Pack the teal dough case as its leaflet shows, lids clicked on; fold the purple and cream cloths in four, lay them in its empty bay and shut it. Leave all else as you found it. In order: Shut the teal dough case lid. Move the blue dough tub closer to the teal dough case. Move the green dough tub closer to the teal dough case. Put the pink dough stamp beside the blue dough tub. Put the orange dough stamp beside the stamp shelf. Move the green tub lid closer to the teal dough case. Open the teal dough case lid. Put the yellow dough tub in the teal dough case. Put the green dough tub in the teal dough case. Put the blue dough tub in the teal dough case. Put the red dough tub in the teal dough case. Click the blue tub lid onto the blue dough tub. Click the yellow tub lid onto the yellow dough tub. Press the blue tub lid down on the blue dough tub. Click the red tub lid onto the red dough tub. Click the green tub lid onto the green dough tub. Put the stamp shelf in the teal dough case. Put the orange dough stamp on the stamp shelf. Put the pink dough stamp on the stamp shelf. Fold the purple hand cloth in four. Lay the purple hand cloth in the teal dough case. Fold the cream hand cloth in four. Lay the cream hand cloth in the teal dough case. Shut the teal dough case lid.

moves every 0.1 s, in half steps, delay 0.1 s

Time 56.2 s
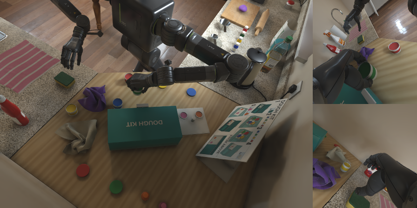C557 R424707433488583446482444419073t515503624i521591625m504591625r488591622l472592608e378655529 L505708403490599504591511461044t515484624i524425625m507425625r490458556l478458551e607655400

L502598518
L503602510
L501592508
L501566504
L500540502
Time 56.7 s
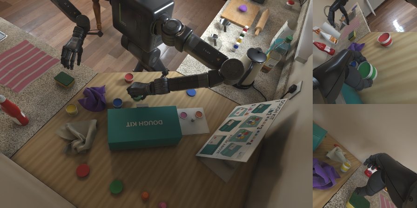C557 R424707433488583446482444419073t515503624i521591625m504591625r488591622l472592608e378655529 L506730407490599504591511459044t515484624i524425625m507425625r490458556l478458551e603656396

L500524500
L498520502
L500518500
L498512500
hold
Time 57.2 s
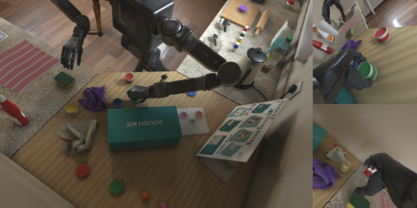C557 R424707433488583446482444419073t515503624i521591625m504591625r488591622l472592608e378655529 L506737407490599504591511459044t515484624i524425625m507425625r490458556l478458551e601657393

L498500502
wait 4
L500498500
hold
L500500498
Lt502488499r500499499
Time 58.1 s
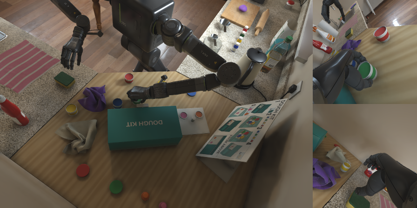C557 R424707433488583446482444419073t515503624i521591625m504591625r488591622l472592608e378655529 L506737407490599504591511459044t515484624i524425625m507425625r490458556l478458551e601657393

hold
hold
Lt501492499i499504499m500503499
Lt500499500i500501500m500501500
Lt499501500i500499500m500499500
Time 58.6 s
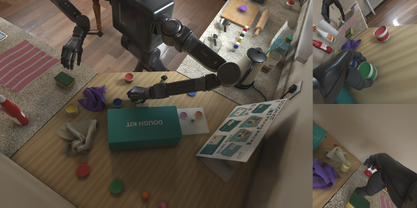C557 R424707433488583446482444419073t515503624i521591625m504591625r488591622l472592608e378655529 L506737407490599504591511459045t516485625i524424625m507425625r490457556l478458551e601657393

Lt499501500i500498500m500498500
Lt500502500i500498500m500497500
Lt500502500i500497500m500497500
Lt500507500i500493500m500492500r500501502l500501502
Li500492500m500492500r500501504l501502503
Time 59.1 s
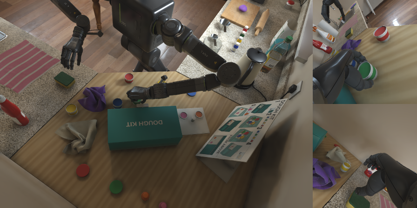C557 R424707433488583446482444419073t515503624i521591625m504591625r488591622l472592608e378655529 L506737407490599504591511459052t516488625i524421625m507421625r490457556l478458551e601657393

Lt500504500r500502507l501502505
Ll500501504
Lr500500504
Lr500500502l500500502
Lr500500502
Lr500500502l501500502
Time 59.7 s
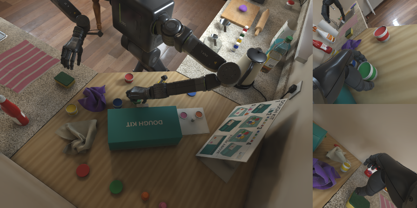C557 R424707433488583446482444419073t515503624i521591625m504591625r488591622l472592608e378655529 L506737407490599504591511459064t515493625i524414625m507414625r490459564l478460557e601657393

Lr500500502
Lr500501501
L498488502l500500501
L500476502
L500458502
L500444500
L498430498
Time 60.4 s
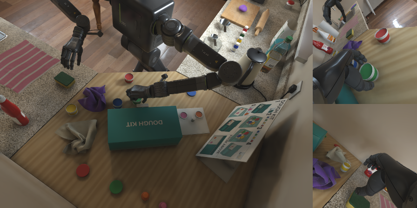C557 R424707433488583446482444419073t515503624i521591625m504591625r488591622l472592608e378655529 L506734407490599504591511459064t515493625i524414625m507414625r490460566l479461560e602657394

L497420494
L495410489
L494402483t500499500
L496410467502494498500
L500428450502484498500i500501500m500501500
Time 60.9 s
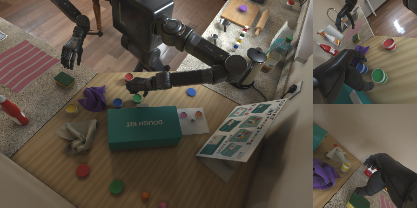C557 R424707433488583446482444419073t515503624i521591625m504591625r488591622l472592608e378655529 L506715405490599504591511459064t515493625i524414625m507414625r490460566l479461560e606654399

L505456430502474500500t500497500i500502500m500502500
L508478416500466500500t499500500m500501500
L512494407500462500500t500498500i500502500m500501500
L512498403500460500500t500494499i500504500m500504499r500499498l500500498
L514500403500460500500t500501500i500501500m500501500r500499500l500501500
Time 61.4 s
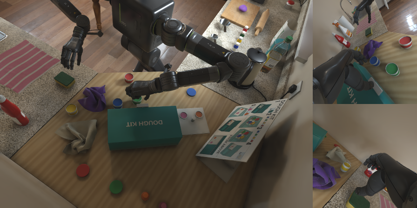C557 R424707433488583446482444419073t515503624i521591625m504591625r488591622l472592608e378655529 L507705388490599503597511479061t515491625i524416625m507415625r490460566l479461560e608653402

L514500403498460498500t500496500i500503500m500503500
L516500403498460498500t499500500i500500501m500501500r500500501
L516500405498460500500t500499500i500501500
L517500411500460500500
L518500422500460500500t500499500m500501500
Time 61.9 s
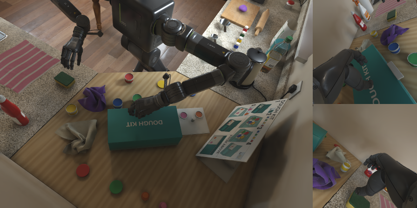C557 R424707433488583446482444419073t515503624i521591625m504591625r488591622l472592608e378655529 L511705365490599499599510511054t515488624i524418626m507418625r490459566l478462560e608653402

L519498428500460498500t500499500
L521500432500460498500i500501500
L520500434500460498500
L520500434500460500500t500499500m500501500
L520500434498460500500t500496500i500502500m500502500l501499500
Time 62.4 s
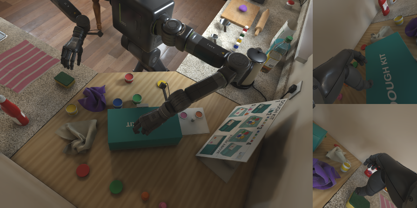C557 R424707433488583446482444419073t515503624i521591625m504591625r488591622l472592608e378655529 L516706348491600498590509542053t515487624i524420625m507419625r490459566l478462560e607653400

L522500434498460498500t500499500i500501500m500501500
L524500435500460498500t500497500i500502500m500501500
L524500435500460498500t499500500i500501500
L522502434500460498500t499500500
L522502436500460498500t499500500m500501500
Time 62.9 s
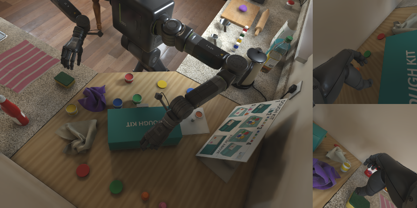C557 R424707433488583446482444419073t515503624i521591625m504591625r488591622l472592608e378655529 L522706331493600495572508569048t515484624i524422625m506421625r490459566l479461560e605653397

L522502434500460500500t501500500e483506478
L522502436500460500500t501499500i500501500e479506475
L522506436500460498500t501496500i500502500m500501500
L522508436500462498500t500499500i500501500
L520512436500462498500t500497500i500501500m500501500e469504470
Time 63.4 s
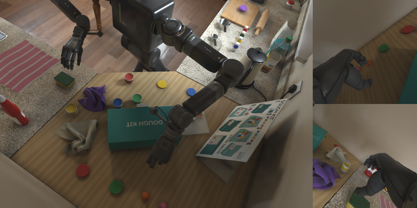C557 R424707433488583446482444419073t515503624i521591625m504591625r488591622l472592608e378655529 L527707316495600495545507589046t515483624i524423625m506422625r490459566l479461560e600655392

L520516436498464498500t499500500i500501500
L521526430498470498500t500497500i500502500m500501500
L524536420498478498500t500501500i500501500
L525544412500484500500t500501500m500501500
L525550414500486500500t500501500i500501500e442510461
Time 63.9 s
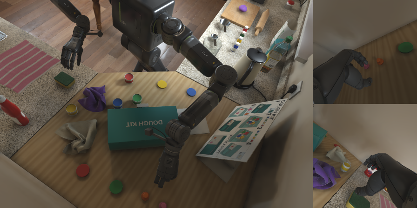C557 R424707433488583446482445419073t515503624i521591625m504591625r488591622l472592608e378654529 L533713299498600494521506598042t515481624i524425625m506423625r490459566l479461560e591657384

L523556416498486500500t500497500e431490455
L520554418498486500500t500499500e419482456
L519554426498488500500t500498500i500501500
L516556437498490500500t500494499i500503500m500503500r500500499l500500499
L511558461t500498500r500501500l500501500
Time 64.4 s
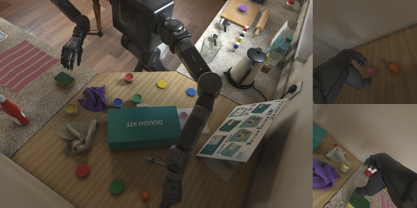C557 R424707433488583446482444419073t515503624i521591625m504591625r488591622l472592608e378654529 L538726279498600494510506599041t515480624i524426625m506424625r490459566l479461560e574658374

L506554481t500497500i500501500m500501500
L502544496t500501500i500501500m500500501r500500501l500500501
L500532502t500499500m500501500
L500516504t500495499i500503499m500503499r500499499l500499499
Lt500501500i500499500m500501500r499500500l500500499
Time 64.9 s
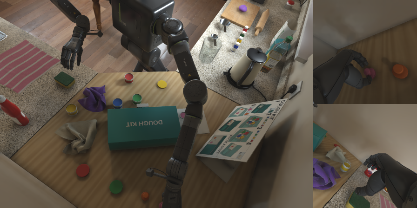C557 R424707433488583446482444419073t515503624i521591625m504591625r488591622l472592608e378654529 L540738273499600494507506600035t515477624i524428625m506426625r490460566l479461560e564665372

L500498502i500499500m500501500
Li500499501r500500501l500500501
Lm500501500
Lt500496500i500504500m500504500
Li500506499m500504500
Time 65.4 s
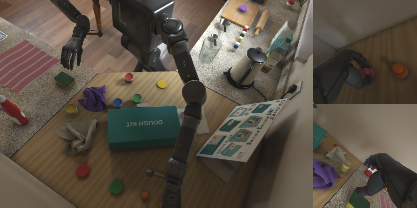C557 R424707433488583446482445419073t515503624i521591625m504591625r488591622l472592608e378654529 L540740273499600493507507600034t515478624i524429626m506429625r490459566l478461560e563666372

Lt500496500i500506500m500504500
Lt500497500i500504500m500504500
Lt500497500i500504500m500504500
Lt500497500i500505500m500504500
Lt500496500i500505500m500504500
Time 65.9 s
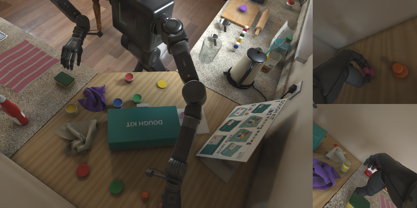C557 R424707433488583446482444419073t515503624i521591625m504591625r488591622l472592608e378654529 L540740273499600494507507600021t515472624i524437625m506435625r490459566l478461560e563666371

Lt500496500i500505500m500504500
Lt500496500i500505500m500504500
Lt500496500i500505500m500504500
Lt500501500i500500499m500505500
Li500499499m500505500
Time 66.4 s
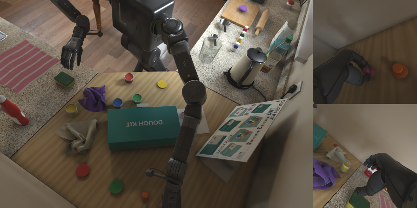C557 R424707433488583446482444419073t515503624i521591625m504591625r488591622l472592608e378654529 L540739273499600493507507600012t515469625i524442626m506441625r490459566l478461560e563666371

Lm500505500
Lt500499500m500505500
Lt500498500m500503500
Lt500493499i499502500m500501499r500500499l501500499
Lt500490497i499503499m500502498r500500497l501500497
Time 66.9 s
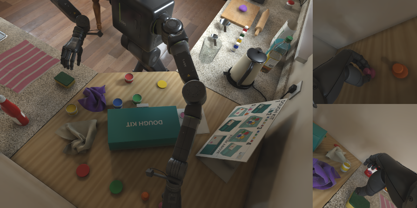C557 R424707433488583446482444419073t515503624i521591625m504591625r488591622l472592608e378654529 L540739273499600493507507600013t515471625i524441625m506446626r490459566l478461560e564666371

hold
Lt500491498i499504499m500504499r500500497l500500497
Lt500493499r500500497l500500498
Lr500500497l500500498
Lm499503499r500500497l501499498
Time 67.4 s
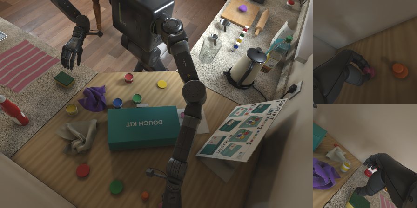C557 R424707433488583446482444419073t515503624i521591625m504591625r488591622l472592608e378654529 L540739273499600493507507600009t515468625i523441625m507447625r490460562l479461556e564666371

hold
Lr500499498l500499498
L500490504
L500478504
L498458504r499499498l500499499
L495442509
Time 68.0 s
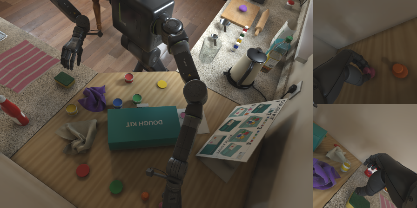C557 R424707433488583446482445419073t515503624i521591625m504591625r488591622l472592608e378654529 L540737273499600494507506600009t515468625i523441625m506447625r490459559l479459553e564665372

L488432529500502500500
L482428550500506500500
L473430569500510500500
L470434577500512500500
L468438581500512500500
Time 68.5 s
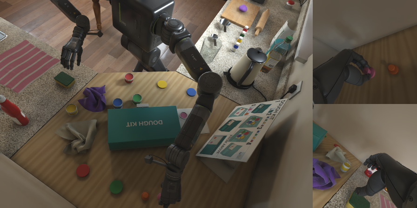C557 R424707433488583446482444419073t515503624i521591625m504591625r488591622l472592608e378654529 L536722283499600493511507599009t515468625i523441625m506447625r490458557l478458552e576657375

L468438583500512500500
L465442584500512500500
L461446584500514500500
L459454586500518500500
L457462587502524500500
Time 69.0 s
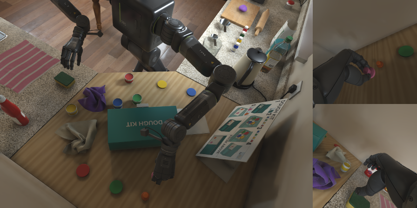C557 R424707433488583446482444419073t515503624i521591625m504591625r488591622l472592608e378654529 L528709301498600492521508597009t515468625i523441625m506447625r490458557l478458552e590654383

L453474589502532498500
L451484589502536498500
L448492590502540500500
L448496590502540500500
L446496590500540500500
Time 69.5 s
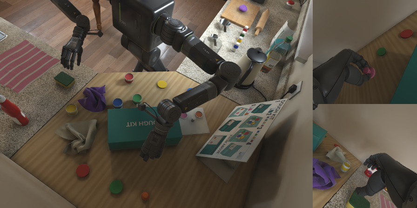C557 R424707433488583446482444419073t515503624i521591625m504591625r488591622l472592608e378654529 L517705322497600494547507588009t515468625i523441625m506447625r490458557l478458552e596654388

L446498590500540500500
L447498588500538500500
L446498590502538500500
L446498590502540500500
L446498590502540500500
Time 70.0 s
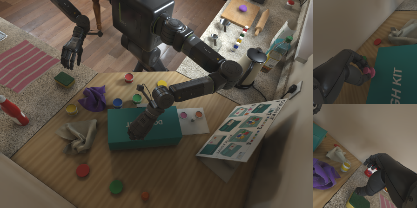C557 R424707433488583446482444419073t515503624i521591625m504591625r488591622l472592608e378654529 L505705343495600495572507569009t515468625i523441625m506447625r490458557l478458552e598655390

L448500590500540500500
L448500590500538502500
L450500593500536502500i500505498m500502499
L452500593502534500500
L454502595502532500500
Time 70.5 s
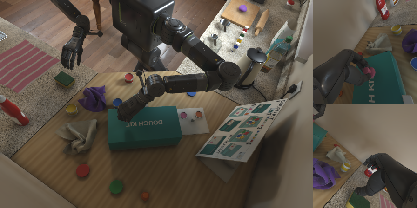C557 R424707433488583446482444419073t515503624i521591625m504591625r488591622l472592608e378654529 L493705364493600496590508543009t515468625i524442625m506447625r490458557l478458552e596655388

L456502595500532500500
L458502596500530500500
L458502596500530500500
Re498500500 L460504598500530500500e452478468
L460504596500530500500e444474467
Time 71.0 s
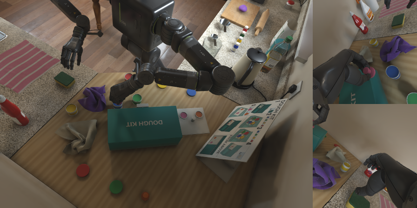C557 R424707433488583446482444419073t515503624i521591625m504591625r488591622l472592608e378654529 L483706387493600498598507520008t515468625i524442625m506447625r490458557l478458552e589655383

L460504596500530500500e436476464
L460512596502530500500
L465526588502526500500
L472548577500520500500
L482574560
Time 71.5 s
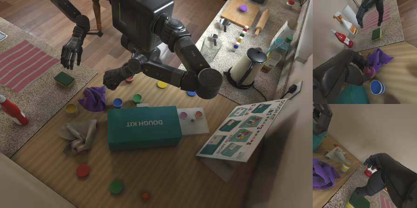C557 R424707433488583446482444419073t515503624i521591625m504591625r488591622l472592608e378655529 L474710408493600500600507497008t515468625i524442625m506447625r490458557l478458552e574652374

L490588545
L496596534
L499596528
L500574520e478546499
L501548510
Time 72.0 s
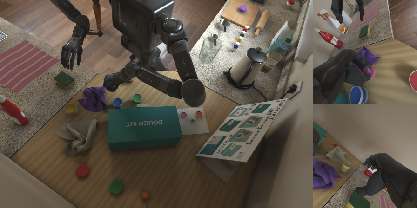C557 R424707433488583446482444419073t515503624i521591625m504591625r488591622l472592608e378655529 L472731418493600500600507494008t515468625i524442625m506447625r490458557l478458552e562664371

L500528504
L500524500500500500500
L500520500
L500516500
hold
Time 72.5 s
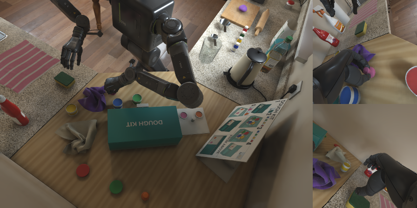C557 R424707433489583446482444419073t515503624i521591625m504591625r488591622l472592608e378655529 L472738419493600500600507493008t515468625i524442625m506447625r490458557l478458552e560669371

hold
hold
Lt501496499i499503499m500501500
Lt500499500i500501500m500501500
Lt500501500i500499500m500499500
Lt500502500i500498500m500498500
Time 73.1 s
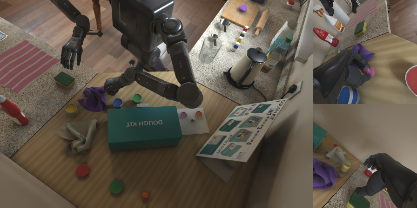C557 R424707433488583446482444419073t515503624i521591625m504591625r488591622l472592608e378655529 L472739419493600500600507493009t515468625i524442625m506447625r490458557l478458552e560670371

Lt500502500i500498500m500497500
Lt500503500i500497500m500497500
Lt500506500i500493500m500489500r500500502l500500502
Lt500510499i500488500m500484500r500501504
Lt501507499i500491500l501502504
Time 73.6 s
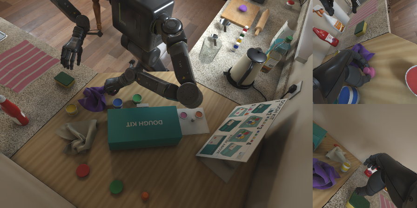C557 R424707433488583446482444419073t515503624i521591625m504591625r488591622l472592608e378655529 L472739419493600500600507493018t514473625i524437625m506442625r490458558l478458553e560670371

Lt501503500l500501503
Lr500500502
Lm500499500r500500502l500500502
hold
Lr500500502
Lr500500502l501500501
Lr500500502
hold
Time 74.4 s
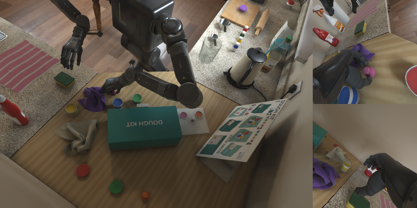C557 R424707433489583446482444419073t515503624i521591625m504591625r488591622l472592608e378655529 L472739419493600500600507493036t515479625i524428625m506428625r490459565l478460558e560670371

Lr500501501l500501501
L502490500
L502478502
L502458500
L500444500
L501430492
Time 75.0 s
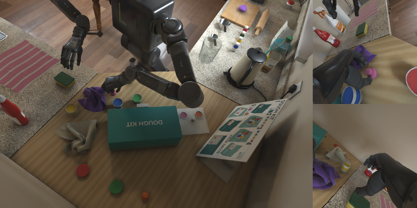C557 R424707433489583446482444419073t515503624i521591625m504591625r488591622l472592608e378655529 L472734419493600500600507493036t515479625i524428625m506428625r490460566l478461559e560668371

L502420486
L505412478
Re498500500 L506406470e537436509
L512414455500496500500e550440516
L518426438500490500500i499499500m500499500
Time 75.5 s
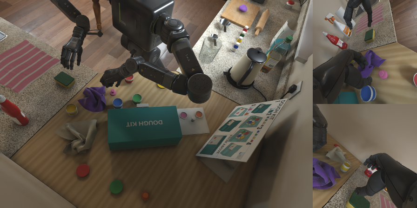C557 R424707433489583446482444419073t515503624i521591625m504591625r488591622l472592608e378655529 L473715414493600500600507494036t515479625i524428625m506428625r490460566l478461559e566657371

L528454423502484498500
L535474414502478498500t500501500
L538492406500474498500
L538496404500472498500i500499500
L536496404500472498500
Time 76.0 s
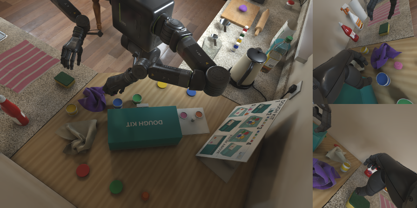C557 R424707433488583446482444419073t515503624i521591625m504591625r488591622l472592608e378655529 L480707394494600500599506509037t515479625i523427625m506427625r490460566l478461559e582652378

L536496404500472498500t500501500m500499500
L536498406498474498500
L538498406498474498500
L536498406500474498500
L536498406500472498500
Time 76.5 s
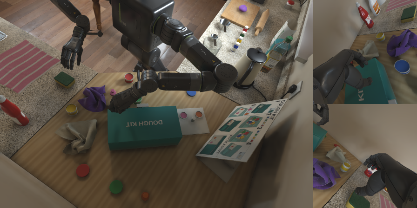C557 R424707433488583446482444419073t515503624i521591625m504591625r488591622l472592608e378655529 L488706372495600499595505531039t515480625i523426625m506426625r490460566l478461559e591654384

L536498406500470498500
L536500408500468498500
L535500410500464498500
L535502410500462498500
L535502412500462498500
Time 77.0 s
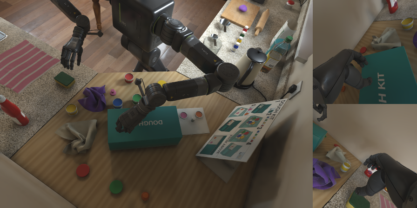C557 R424707433488583446482444419073t515503624i521591625m504591625r488591622l472592608e378655529 L497707349497600499584503554039t515480625i523426625m506426625r490460566l478461559e594654386

L533504411500462498500e489494491
L533504411500460498500e485492490
L533504411500460498500e481492488
L533506411500462498500e479496487
L533504413500462498500e476496485
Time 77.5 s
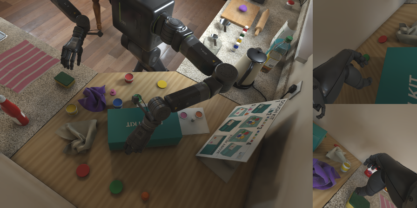C557 R424707433488583446482444419073t515503624i521591625m504591625r488591622l472592608e378655529 L505708328498600500563501578039t515480625i523426625m506426625r490460566l478461559e591653384

L531508415500462498500e472494482
L530512419500460498500
L528518421498466498500
L528524421498474500500
L528536423500486500500
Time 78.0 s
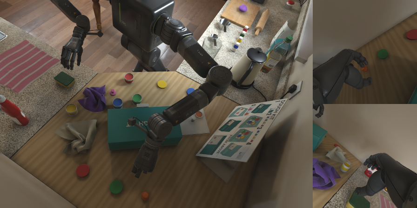C557 R424707433488583446482444419073t515503624i521591625m504591625r488591622l472592608e378655529 L513712308500600500537500593039t515480625i523426625m506426625r490460566l478461559e584652380

L528546423500494500500
L524558424
L521562428
L518564440
L514564451t500498500i500501500m500502500
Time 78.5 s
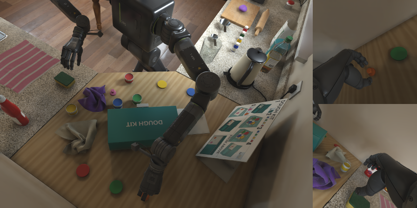C557 R424707433488583446482444419073t515503624i521591625m504591625r488591622l472592608e378655529 L519725289500600501533499594039t515480625i523426625m506426625r490460566l478461559e573656374

L510560471t500495499l501500500
L506552487t500498500m500501500e469520492
L502540498t500497500m500501500e482512498
L500530502t500494499i500503500m500503499r500499498l500500498
L500518504t500501500i500501500m500501500r500499500l500500501
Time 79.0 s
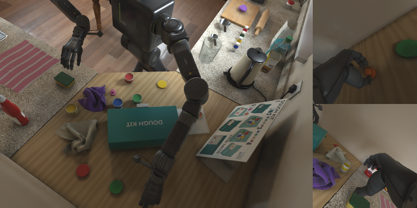C557 R424707433488583446482444419073t515503624i521591625m504591625r488591622l472592608e378655529 L520738284500600500533500594034t515476624i523427625m506428625r490460566l479461559e564662371

Lr500500501l500500501
hold
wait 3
L500494504
hold
hold
